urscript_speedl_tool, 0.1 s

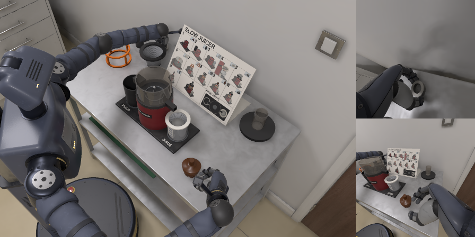R 82 1014 495, -50 77 40, 63 0 77, 26, tips 15 26 124, 24 67 126, 6 67 125, -10 40 66, -21 39 60. L -67 1230 1412, 0 100 0, 7 0 -100, 41, tips 15 -17 124, 23 -73 125, 6 -73 125, -10 -41 66, -21 -39 60. Base. Camera 1245, 1 80 60, 100 -1 0

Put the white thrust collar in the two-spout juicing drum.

speedl(in_tool([0.000, 0.000, 0.000, 0.00, 0.00, 0.00]), a=5) # right
rq_move(186) # right
set_thumb([0.000, 0.000, 0.000]) # right
set_index([0.000, 0.000, 0.000]) # right
set_middle([0.000, 0.000, 0.000]) # right
set_ring([0.000, 0.000, 0.000]) # right
set_little([0.000, 0.000, 0.000]) # right
speedl(in_tool([0.000, 0.000, 0.000, 0.00, 0.00, 0.00]), a=5) # left
rq_move(191) # left
set_thumb([0.000, 0.037, 0.001]) # left
set_index([0.000, 0.013, 0.000]) # left
set_middle([0.010, 0.015, 0.000]) # left
set_ring([0.000, 0.000, 0.000]) # left
set_little([0.000, 0.000, 0.000]) # left
set_base([0.000, 0.000, 0.00])
